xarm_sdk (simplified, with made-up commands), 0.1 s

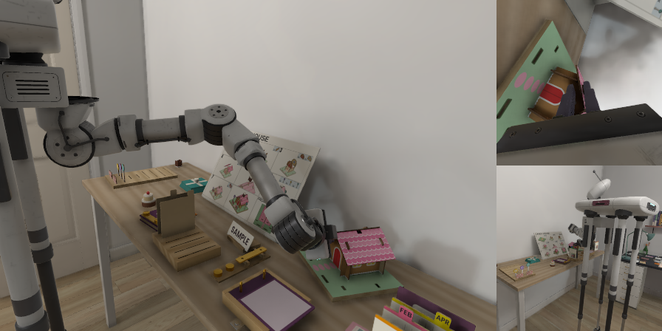R 786 -352 913, 84 35 -42, 19 54 82, 17. Base. Camera 240 -830 1301, 50 82 -29, 86 -51 4
arm.set_servo_cartesian([785.7, -351.9, 912.6, 117.0, 22.5, 123.6])
arm.set_gripper_position(134)
base.move(0.0, 0.0, 0.0)

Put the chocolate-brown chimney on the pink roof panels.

arm.set_servo_cartesian([786.1, -351.1, 913.0, 116.4, 23.7, 123.4])
base.move(0.0, 0.1, 0.0)
